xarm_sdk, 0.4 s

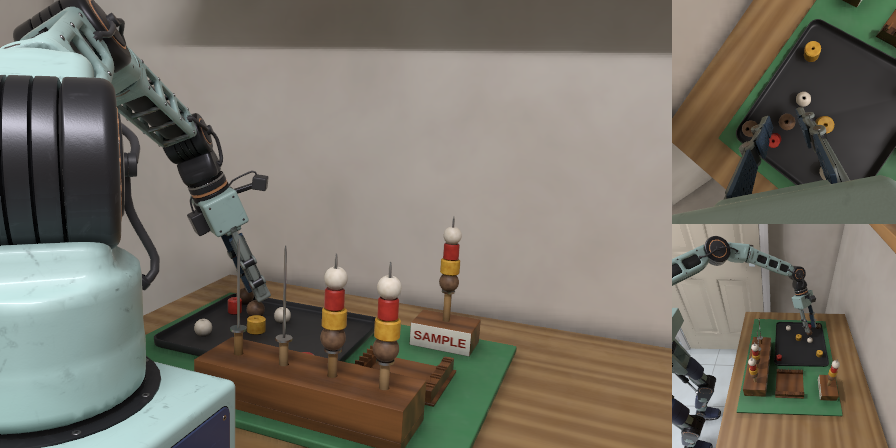R 705 238 897, 31 -27 -91, -65 -76 0, 44. Base. Camera -258 -327 1256, 90 39 -22, 40 -92 3
arm.set_servo_cartesian([704.6, 237.9, 897.0, -180.0, -24.5, -40.8])
arm.set_gripper_position(271)
base.move(0.0, 0.0, 0.0)

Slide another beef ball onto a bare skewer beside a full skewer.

arm.set_servo_cartesian([703.4, 237.0, 878.2, -180.0, -24.5, -41.3])
base.move(-0.1, -0.2, 0.0)
